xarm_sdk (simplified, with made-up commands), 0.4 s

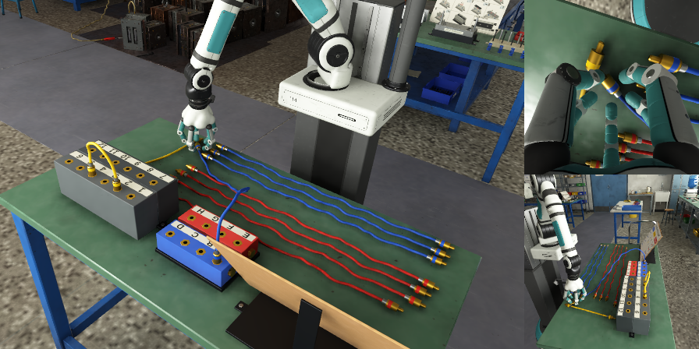R 339 -296 29, -7 -10 -99, 62 78 -12, 41, tips 0 -28 147, 28 -9 146, 17 23 147, -17 23 147, -28 -9 147. Base. Camera 1290 560 798, -70 -44 -57, -57 82 6
arm.set_servo_cartesian([339.4, -296.5, 29.3, -173.0, 0.1, 141.5])
arm.set_gripper_position(223)
arm.move_thumb(0.0, -28.5, 147.0)
arm.move_index(27.8, -8.9, 146.3)
arm.move_middle(16.8, 23.3, 146.6)
arm.move_ring(-17.2, 23.4, 146.8)
arm.move_little(-27.6, -9.2, 146.7)
base.move(0.0, 0.0, 0.0)

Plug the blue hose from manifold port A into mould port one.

arm.set_servo_cartesian([338.0, -297.9, 20.9, -172.9, 0.2, 141.6])
arm.set_gripper_position(224)
arm.move_thumb(0.0, -28.0, 147.0)
arm.move_index(27.8, -9.0, 146.3)
arm.move_middle(16.4, 22.8, 146.6)
arm.move_ring(-17.6, 23.6, 146.8)
arm.move_little(-27.7, -9.2, 146.6)
base.move(0.1, 0.0, 0.0)
